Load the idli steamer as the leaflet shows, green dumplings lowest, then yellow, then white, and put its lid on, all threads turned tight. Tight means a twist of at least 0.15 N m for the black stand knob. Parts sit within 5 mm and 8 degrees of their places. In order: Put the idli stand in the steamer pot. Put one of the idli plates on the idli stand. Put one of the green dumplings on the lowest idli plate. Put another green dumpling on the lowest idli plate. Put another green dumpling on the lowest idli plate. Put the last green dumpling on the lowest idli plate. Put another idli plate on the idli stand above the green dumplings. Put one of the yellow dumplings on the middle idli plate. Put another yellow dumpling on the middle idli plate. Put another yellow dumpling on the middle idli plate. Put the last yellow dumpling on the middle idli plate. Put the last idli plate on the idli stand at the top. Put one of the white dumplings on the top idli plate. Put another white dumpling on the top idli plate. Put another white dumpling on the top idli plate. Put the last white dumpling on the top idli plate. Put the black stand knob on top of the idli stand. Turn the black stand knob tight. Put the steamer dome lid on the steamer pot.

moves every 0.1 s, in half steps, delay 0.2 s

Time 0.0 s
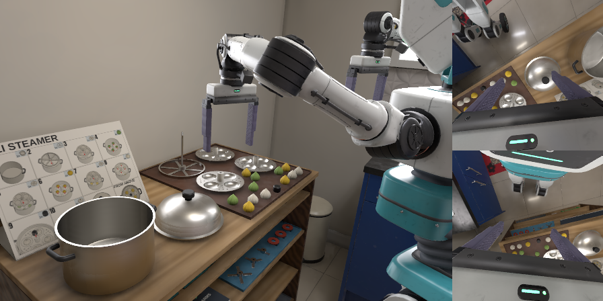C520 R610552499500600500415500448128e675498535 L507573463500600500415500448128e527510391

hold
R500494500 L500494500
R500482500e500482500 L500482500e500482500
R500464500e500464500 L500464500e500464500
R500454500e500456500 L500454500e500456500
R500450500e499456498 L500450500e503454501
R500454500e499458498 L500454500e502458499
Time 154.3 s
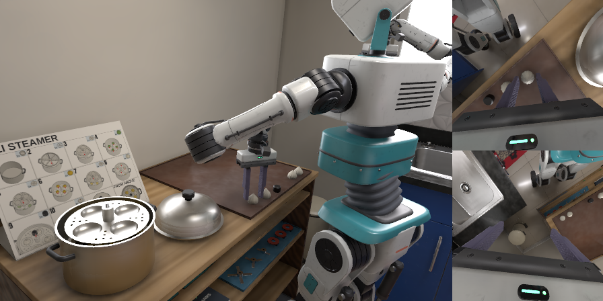C520 R653543583500600500402500479128e718510567 L532635504500600500407500463046e492563440

hold
hold
L500500500498500501497
hold
L500500500500500500500
L500500500500500500497
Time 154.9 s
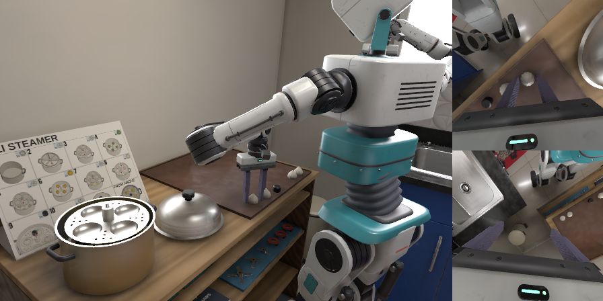C520 R653543583500600500402500479128e718510567 L532635504500600500407500463043e492564440

hold
L500500500500500500497
hold
L500500500500500500497
hold
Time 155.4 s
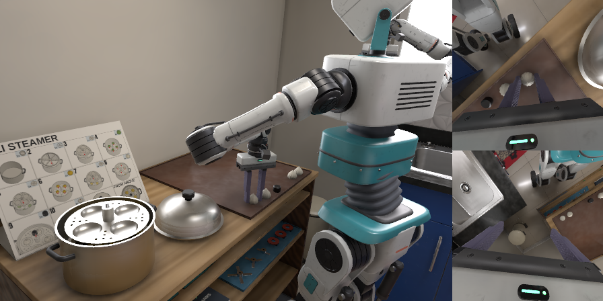C520 R653543583500600500402500479128e718510567 L532635504500600500407500463036e492564440

hold
L500498500
L500484500500500500497
L497466499
L489444493
L475428483500498500500
L452428464500492500497
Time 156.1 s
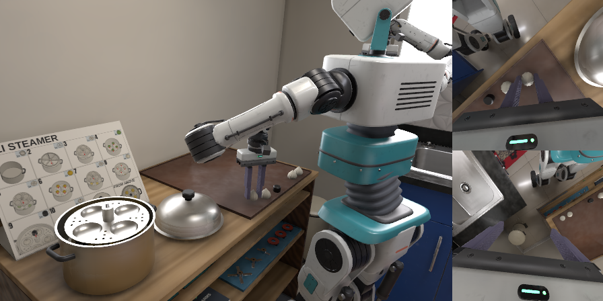C520 R653543583500600500402500479128e718510567 L531628503500600500407500463033e491561440

L428436444499488498496
L412448435499484498508
L407458432500482500508
L405464431500480500500
L405466431498478501500
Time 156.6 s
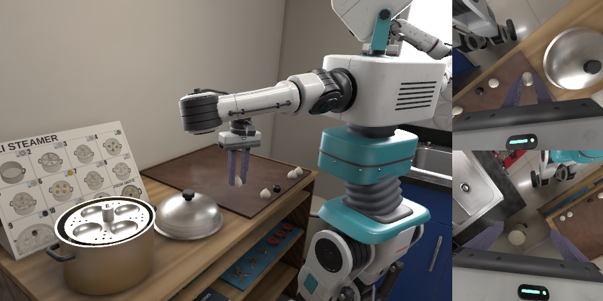C520 R653543583500600500402500479128e718510567 L511611489501600500412501452031e491532417

L402468430499476503500e553410444
L402470430499476503500
L403470427498476501500
L403470427498476501500
L404470429501474502500
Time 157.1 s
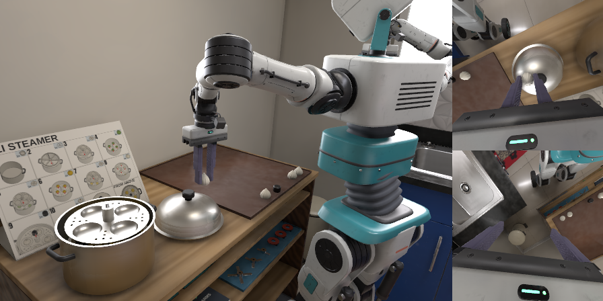C520 R653543583500600500402500479128e718510567 L484603469500600500425500434031e505508402

L405470431499474503500
L404470429498476501500
L404468429498478501500
L404470429498478501500
L404472429499478503500
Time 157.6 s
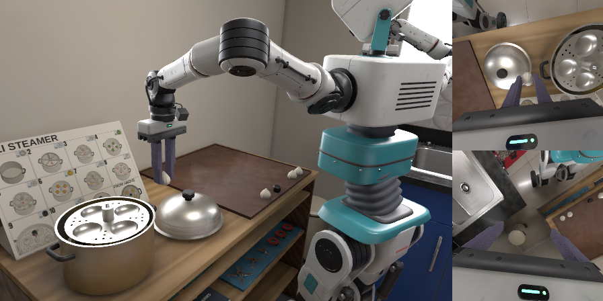C520 R653543583500600500402500479128e718510567 L458594449501600500443501418031e509504400

L402476430499480503500
L402480430498484501500
L410492436498486501500
L424506444499490503500
L449520462497494503500
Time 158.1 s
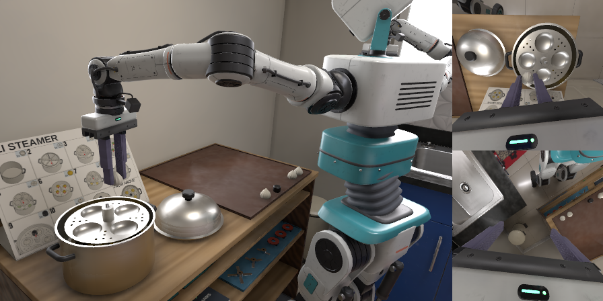C520 R653543583500600500402500479128e718510567 L432588430501600501458501409031e501512405

L475526481
L489516493
L497506499
L500500500500500500500
hold
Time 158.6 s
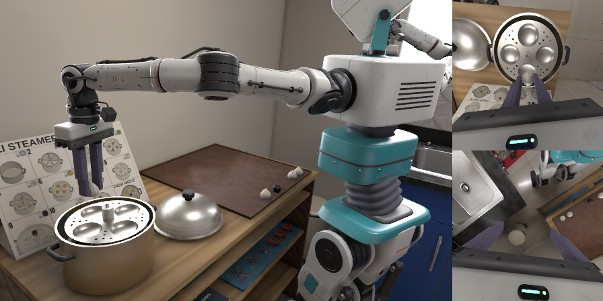C520 R653543583500600500402500479128e718510567 L424592425500600500460499408031e498517408

L500502500
L500518500
L500534500
L500546500
L500550500
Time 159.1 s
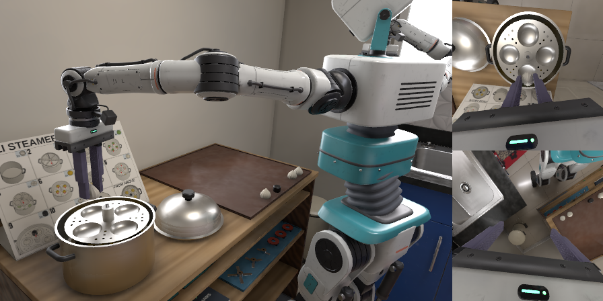C520 R653543583500600500402500479128e718510567 L424596424500600500460500408031e497518409

L500542500
L500528500
L500514500
L500504500
hold
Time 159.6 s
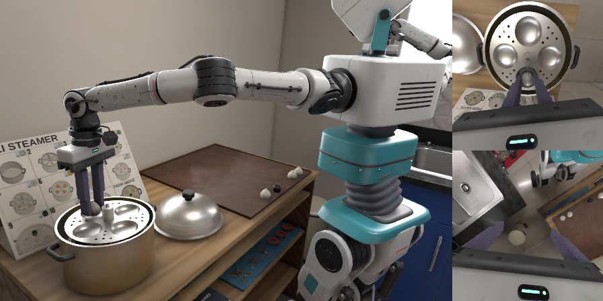C520 R653543583500600500402500479128e718510567 L424605424500600500460500408031e496521410

hold
L500498500500500500515
hold
L500500500
hold
L500496500
L500478500
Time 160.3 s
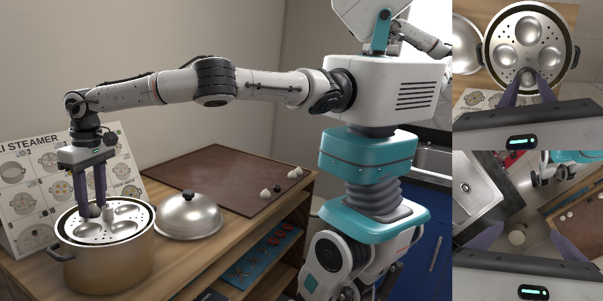C520 R653543583500600500402500479128e718510567 L424605424500600500460500408046e496521410

L503458501
L513448508
L526448521
L552460541500506500500
L578476560501514497500
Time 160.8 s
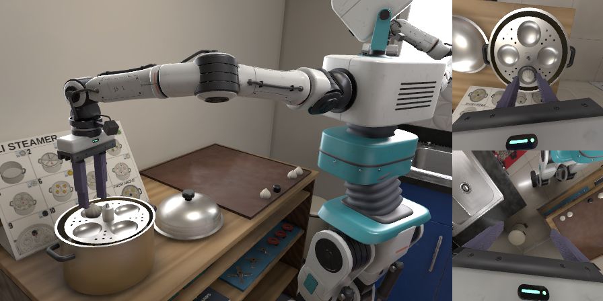C520 R653543583500600500402500479128e718510567 L426596426499600500460499408046e499515407

L593488570501518497500
L599494574502520499500
L602502575502524499500
L602508575501526497500
L602512577501528497500
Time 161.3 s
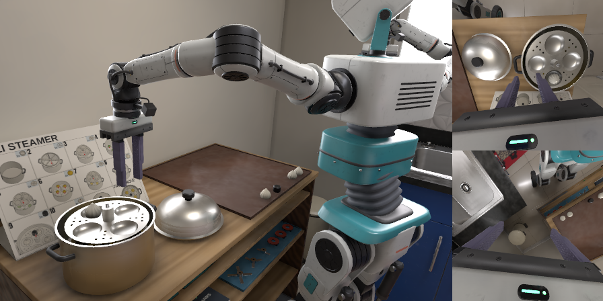C520 R653543583500600500402500479128e718510567 L452591445499600500445499417046e509504400

L601516578501530497500
L600520576501530497500
L600524576501530497500
L600524576501532497500
L597526575500532500500
